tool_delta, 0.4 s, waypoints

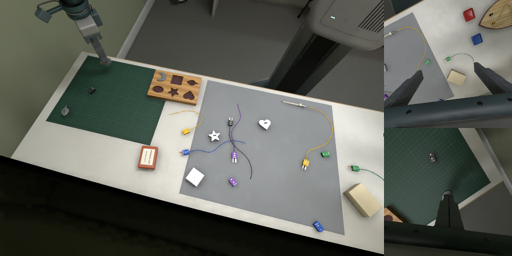R -303 510 510, 0 100 0, -52 0 85, 0. L 538 388 143, 0 100 0, 88 0 -48, 128. Base. Camera 1359, 2 91 42, 100 -3 0

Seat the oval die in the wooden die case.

R430387485500500554500 L500500500500500500500
